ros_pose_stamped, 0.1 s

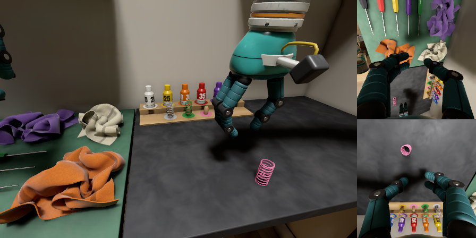R 396 -193 92, 8 0 -100, 1 100 0, 34, tips 0 -26 146, 12 25 147, -12 25 147. L 444 160 182, 34 -2 -94, 94 -6 34, 30, tips 0 24 145, 12 -24 146, -12 -23 146. Base. Head -14 29. Camera 191 -22 233, 85 -22 -48, -25 -97 0
right_pose: {position: {x: 0.3956, y: -0.1930, z: 0.0916}, orientation: {x: 0.005, y: 0.999, z: 0.000, w: 0.041}}
right_gripper: {position: 0.0338}
right_thumb: {thumb_x: 0.0000, thumb_y: -0.0261, thumb_z: 0.1458}
right_index: {index_x: 0.0115, index_y: 0.0248, index_z: 0.1466}
right_middle: {middle_x: -0.0115, middle_y: 0.0246, middle_z: 0.1468}
left_pose: {position: {x: 0.4445, y: 0.1603, z: 0.1824}, orientation: {x: 0.719, y: 0.673, z: 0.119, w: 0.126}}
left_gripper: {position: 0.0298}
left_thumb: {thumb_x: 0.0000, thumb_y: 0.0237, thumb_z: 0.1453}
left_index: {index_x: 0.0115, index_y: -0.0235, index_z: 0.1463}
left_middle: {middle_x: -0.0115, middle_y: -0.0229, middle_z: 0.1462}
base: {forward: 0.0000, left: 0.0000, turn_left: 0.000}
head: {pan: -0.248, tilt: 0.499}

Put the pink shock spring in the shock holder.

right_pose: {position: {x: 0.3611, y: -0.2070, z: 0.0846}, orientation: {x: 0.005, y: 0.999, z: 0.001, w: 0.036}}
right_thumb: {thumb_x: 0.0000, thumb_y: -0.0262, thumb_z: 0.1458}
right_index: {index_x: 0.0115, index_y: 0.0250, index_z: 0.1466}
right_middle: {middle_x: -0.0115, middle_y: 0.0247, middle_z: 0.1468}
left_pose: {position: {x: 0.4446, y: 0.1602, z: 0.1826}, orientation: {x: 0.719, y: 0.673, z: 0.119, w: 0.126}}
left_gripper: {position: 0.0296}
left_thumb: {thumb_x: 0.0000, thumb_y: 0.0236, thumb_z: 0.1454}
left_index: {index_x: 0.0115, index_y: -0.0232, index_z: 0.1463}
left_middle: {middle_x: -0.0115, middle_y: -0.0228, middle_z: 0.1462}
base: {forward: 0.0001, left: -0.0001, turn_left: 0.000}
